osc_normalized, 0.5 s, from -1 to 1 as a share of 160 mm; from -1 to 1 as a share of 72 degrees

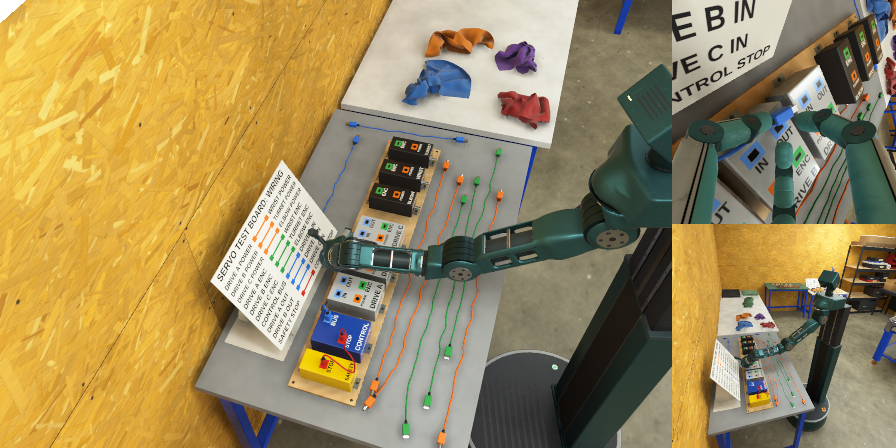R 643 -221 113, -19 -72 -67, -92 -11 37, 27, tips 0 -22 153, 19 11 152, -19 11 152. Base. Camera 558 840 1556, 7 -62 -78, -100 -5 -5

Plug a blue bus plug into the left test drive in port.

[-0.035, -0.131, -0.114, -0.003, -0.004, 0.011, 0.64, 0.000, 0.014, 0.001, -0.006, -0.005, 0.000, 0.006, -0.005, 0.000, 0.000, 0.000, 0.000]
